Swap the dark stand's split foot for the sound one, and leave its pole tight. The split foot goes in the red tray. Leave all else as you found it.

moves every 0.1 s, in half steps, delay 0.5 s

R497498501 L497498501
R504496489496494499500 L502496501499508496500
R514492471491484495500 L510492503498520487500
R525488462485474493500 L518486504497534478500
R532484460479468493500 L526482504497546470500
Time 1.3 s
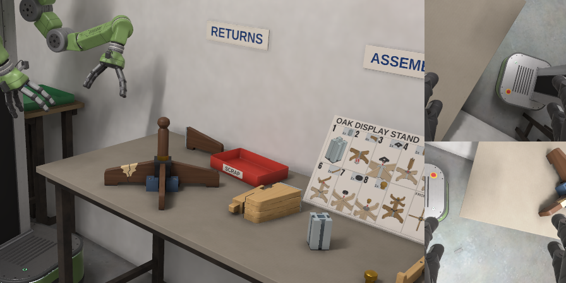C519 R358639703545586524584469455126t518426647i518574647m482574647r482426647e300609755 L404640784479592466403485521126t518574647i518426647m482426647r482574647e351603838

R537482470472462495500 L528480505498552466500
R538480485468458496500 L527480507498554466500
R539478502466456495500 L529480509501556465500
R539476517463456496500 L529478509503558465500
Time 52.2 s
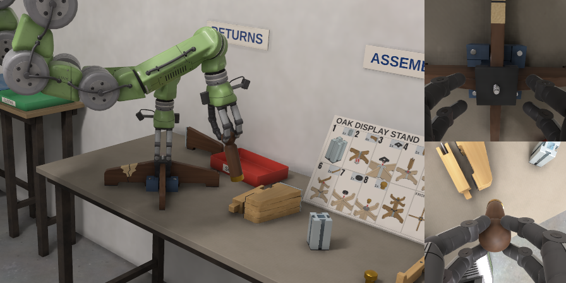C519 R519626608527596503533494406010t519487645i518514645m482516646r482483646e433592584 L467670686499600500494499600069t518543647i518457647m482457647r482543647e393600668

R502494494
hold
hold
hold
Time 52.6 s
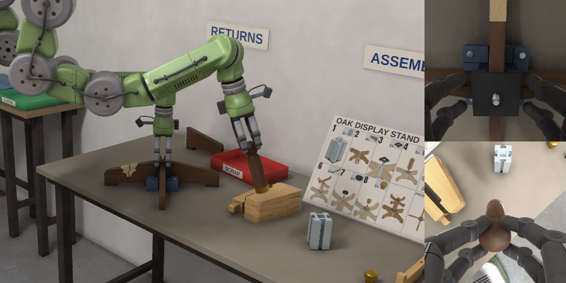C519 R531626590533594503508501400010t519488645i518514645m482516646r482483646e438593580 L467673686500600500494500600069t518543647i518457647m482457647r482543647e392601668

R496498501501502498500
L496498501
hold
hold
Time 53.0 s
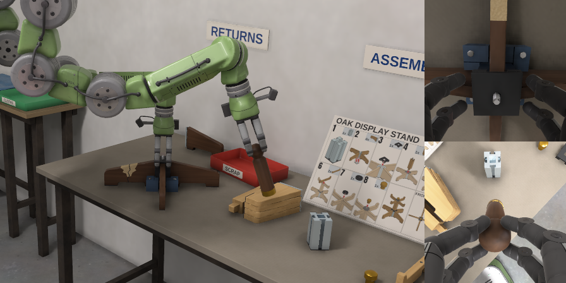C519 R532626588534594503505501400010t519488645i518514645m482516646r482483646e439593580 L467673686500600500494500600069t518543647i518457647m482457647r482543647e392601668

hold
R498496499 Lt500495500i500505500m500505500r500495500
R498496499
Lr500495500
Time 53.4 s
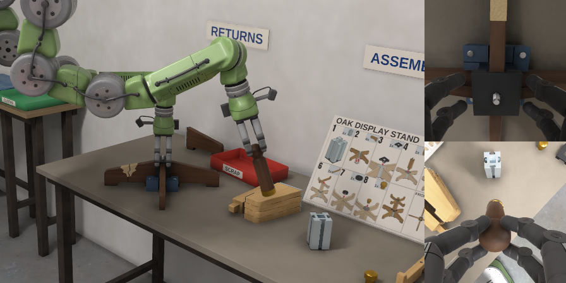C519 R532626588534594503505502400010t519488645i518514645m482516646r482483646e438593580 L467673686500600500494500600069t518543647i518457647m482457647r482543647e392601668

Lt500495500i500505500m500505500r500495500
Lt500495500i500505500m500505500r500495500
Lt500494500i500505500m500505500r500495500
Lt500499500i500501500m500505500r500495500
Lt500496499i500505499m500505499r500496499
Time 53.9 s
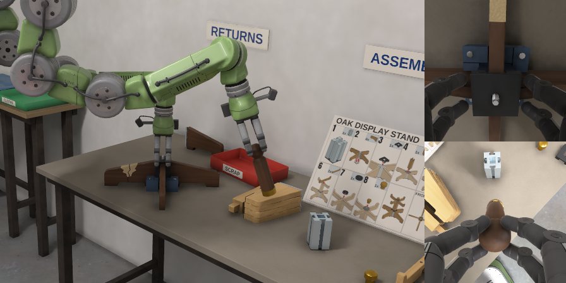C519 R532626588534594503505502400010t519488645i518514645m482516646r482483646e438593580 L467673687500600500494500600061t518539647i518461647m482461647r482539647e392601668

Lt500492498i500512498m500511498r500489498
Lt500487497i500518496m500518496r500483496
L497486501t500487497i500519496m500518496r500482496
L497462501i500518496
L492446493
L479446481
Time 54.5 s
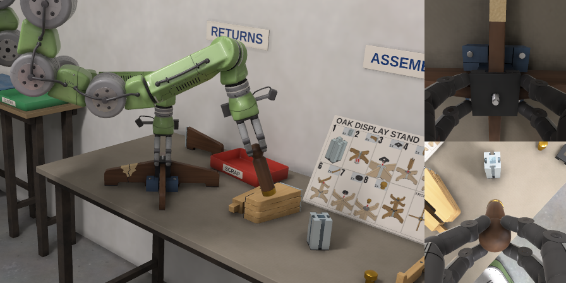C519 R532626588534594503505502400010t519488645i518514645m482516646r482483646e438593580 L467673687500600500494500600053t518534647i518465647m482466647r482535647e392601668

L459470457
L436508431
L423538414e421528466
L420550411e419526470
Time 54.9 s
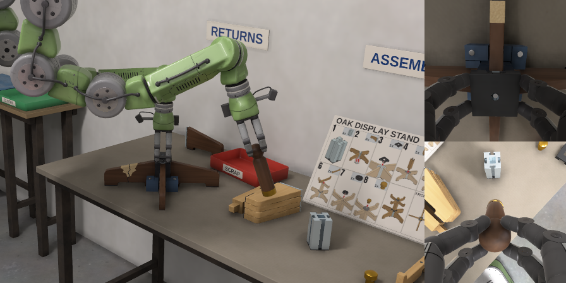C519 R532626588534594503505502400010t519488645i518514645m482516646r482483646e438593580 L467667687500600500494500600052t518533647i518466647m482466647r482534646e392600668

L434556426
L455568452
L476574476
L490572492498500499500
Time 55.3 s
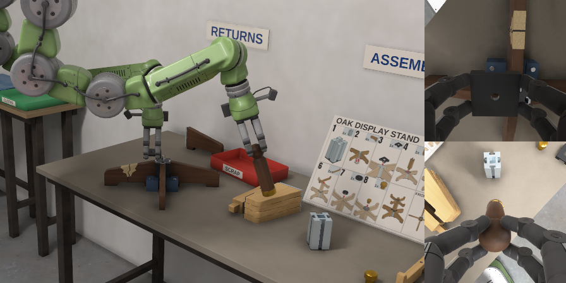C519 R532626588534594503505502400010t519488645i518514645m482516646r482483646e438593580 L457665675500600501494499600052t518533647i518466647m482466647r482534646e383602664

L496566499
L498558499
L496542499
hold
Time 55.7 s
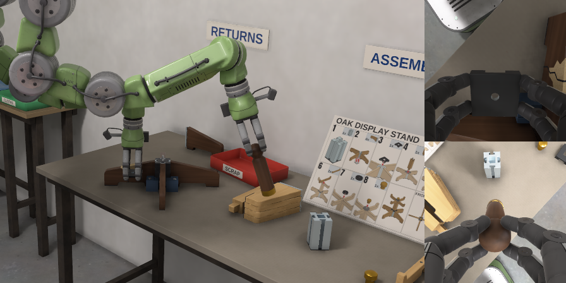C519 R532626588534594503505502400010t519488645i518514645m482516646r482483646e438593580 L445678661500600501494499600052t518533647i518466647m482466647r482534646e369608659

L496502501
hold
hold
L497498501t500494499i500509499m500509499r500491499
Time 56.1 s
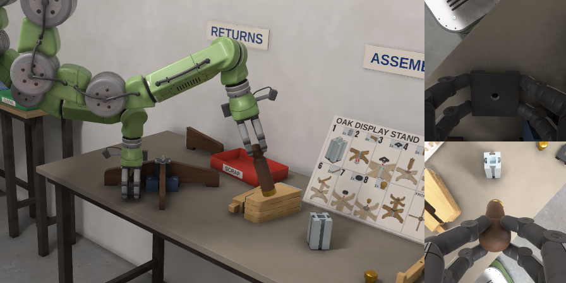C519 R533626588534594503505502400010t519488645i518514645m482516646r482483646e438593580 L445692661500600500494500600052t518533647i518466647m482466647r482534646e369611659

Lt500501500i500501500m500501500r500499500
L497496501i500499500m500499500r500501500
L497492501t500501500i500498500m500498500r500501500
L498472499t500501500i500498500m500498500r500502500
L498446499t500503500i500497500m500498500r500502500
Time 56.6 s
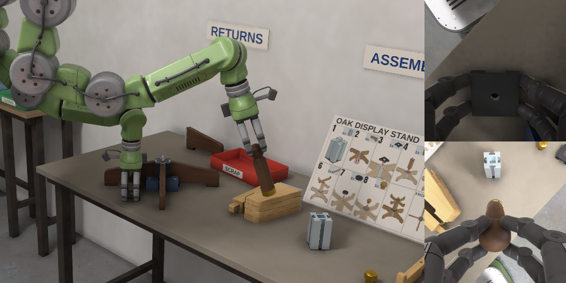C519 R532626588534594503505502400010t519488645i518514645m482516646r482483646e438593580 L444693661500600500494500600052t518534647i518466647m482466647r482534646e369612659

L497418501t500506500i500494500m500495500r500506500
L496400505501500498500i500496500m500495500r500505500
L498400527501500490500
L499414556500500479500r500501500
L498448584502500469500
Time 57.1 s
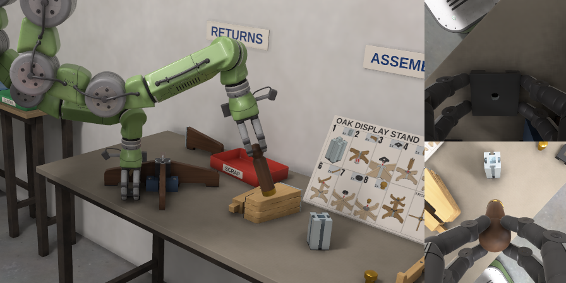C519 R532626588534594503505502400010t519488645i518514645m482516646r482483646e438593580 L444689661500600500494500600057t518536647i518463647m482464647r482537647e368611659

L498480596504500461500
L497496585503498465500
L497500562502498475500
L498500533502500486500
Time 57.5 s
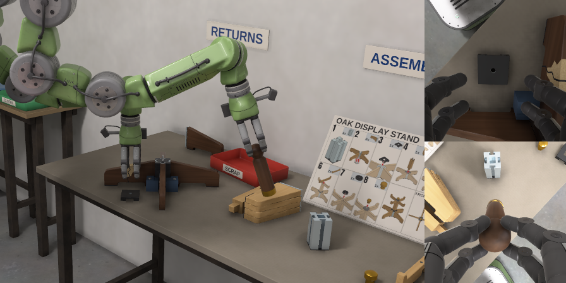C519 R532626588534594503505502400010t519488645i518514645m482516646r482483646e438593580 L445671663504600501494500600066t518541647i518459647m482459647r482541647e364608659

hold
hold
hold
hold
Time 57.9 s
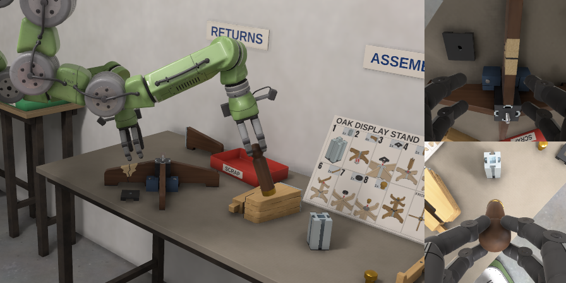C519 R532626588534594503505502400010t519488645i518514645m482516646r482483646e438593580 L446664681529596501494501600066t518542647i518459647m482459647r482541647e354610659

hold
L496500501
L496502501
hold
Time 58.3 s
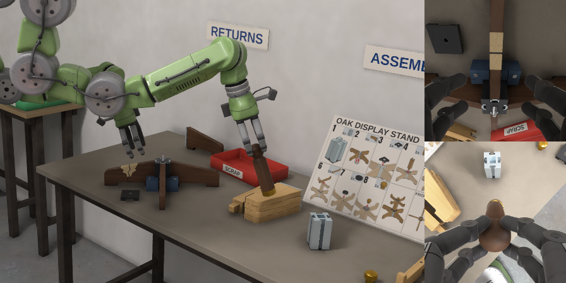C519 R532626588534594503505502400010t519488645i518514645m482516646r482483646e438593580 L446664685534594502494500600066t518542647i518459647m482459647r482541647e351610659

hold
hold
L498518499t500494500i500506500m500506500r500494500
L498538499t500489500i500511500m500511500r500489500
L498546499t500488500i500512500m500512500r500488500
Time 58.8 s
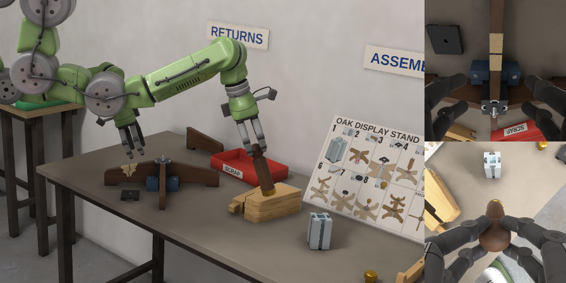C519 R532626588534594503505502400010t519488645i518514645m482516646r482483646e438593580 L446664685534594502494500600066t518542647i518459647m482459647r482541647e351610659

L499546502t500488500i500512500m500512500r500488500
L497546501t500496499i500505499m500505499r500495499
L498540499t500498500i500502500m500502500r500499500
L496524499t500498500i500502500m500502500r500498500
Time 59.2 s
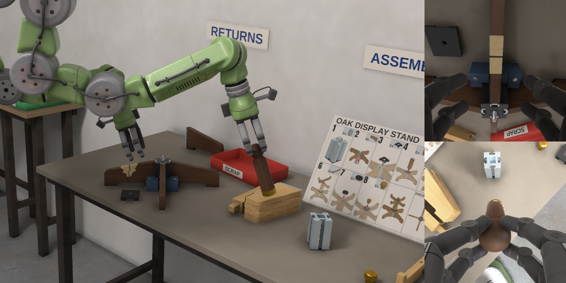C519 R532626588534594503505502400010t519488645i518514645m482516646r482483646e438593580 L446668685534594502494500600061t518539647i518462647m482461647r482539647e351611659

Lt500493498i500508498m500508498r500492498
Lt500498500i500502500m500502500r500498500
Lt500498499i500504499m500504499r500497499
Lt500502501i500498501m500498501r500502501
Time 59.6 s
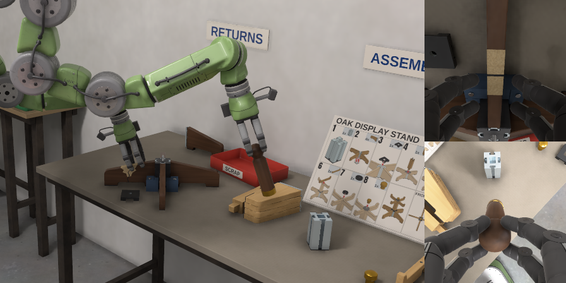C519 R532626588534594503505502400010t519488645i518514645m482516646r482483646e438593580 L446678686534594502494500600037t518527646i518473646m482473646r482527646e352613659

Lr500501501
hold
L498498499
hold
hold
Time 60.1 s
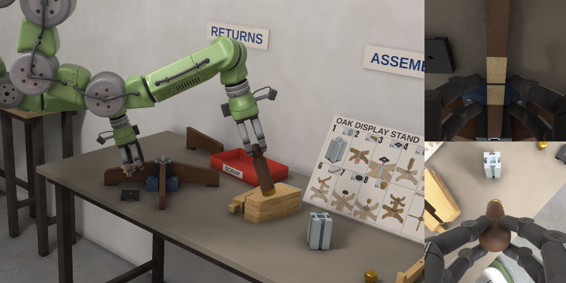C519 R532626588534594503505502400010t519488645i518514645m482516646r482483646e438593580 L446680685534594502494500600031t518524646i518476646m482476646r482524646e352613659

L497498501
hold
Lt500495500i500505500m500505500r500495500
hold
Lt500495500m500505500r500495500
Lt500495500i500505500m500505500r500495500
Lt500495500i500505500m500505500r500495500
Lt500495500i500505500m500505500r500495500
Lt500495500i500505500m500505500r500495500
Lt500501500i500500499m500501500r500498500
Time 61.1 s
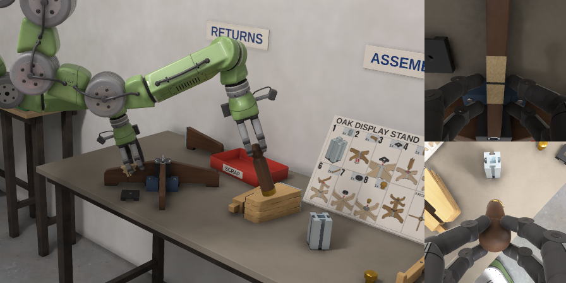C519 R532626588534594503505502400010t519488645i518514645m482516646r482483646e438593580 L446680685534594502494500600024t518520646i518480646m482480647r482521647e352613659

Lt500490496i500515494m500515494r500486494
L498500499t500480490i500528485m500528485r500472485
Lt500473485i500537478m500537477r500463477
Lm500536478r500464478
L498482499t500475486
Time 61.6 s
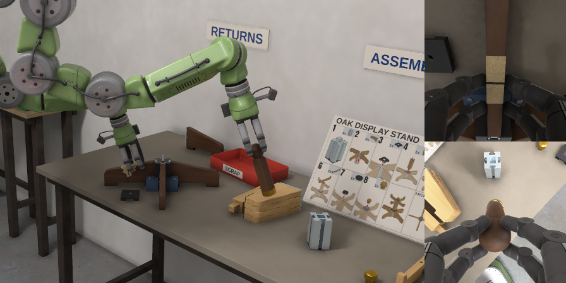C519 R532626588534594503505502400010t519488645i518514645m482516646r482483646e438593580 L446680685534594502494500600015t518515647i518484647m482484647r482516647e352613659

L498458499r500465479
L497436501
L496426501
L498422499
L498422499
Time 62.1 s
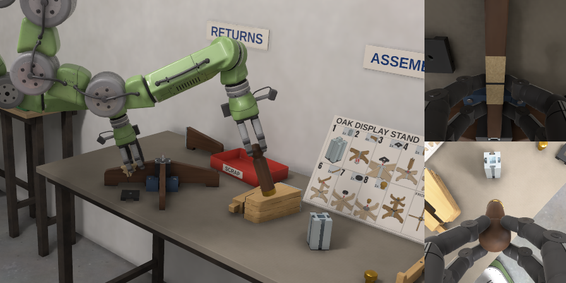C519 R532626588534594503505502400010t519488645i518514645m482516646r482483646e438593580 L446680685534594502494500600011t518513646i518486646m482486646r482513646e352613659

L498420508499492502500
L498420520496478505500
L501438536493462508500
L502468551492446510500
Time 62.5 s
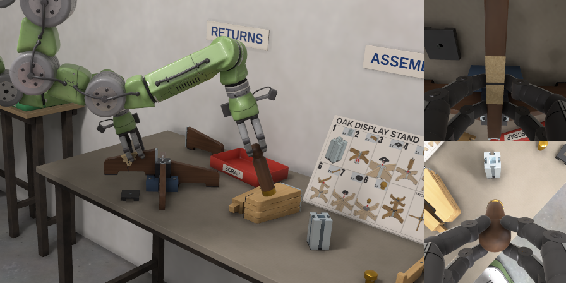C519 R532626588534594503505502400010t519488645i518514645m482516646r482483646e438593580 L446668685535594502494500600011t518513646i518486646m482486646r482513646e351611659

L504488560494436513500
L504494560494434511500
L501494561498434508500
L499494561500432506500
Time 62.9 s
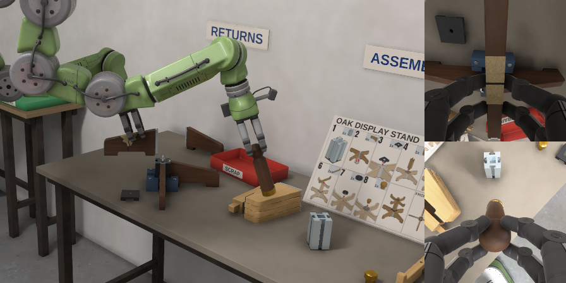C519 R532626588534594503505502400010t519488645i518514645m482516646r482483646e438593580 L446649688532595504483501598011t518513646i518486646m482486646r482513646e356607660

Re500502500 L502494559503432505500e543478522
L502494559504432506500
L501494561507432504500
L501496561508434501500
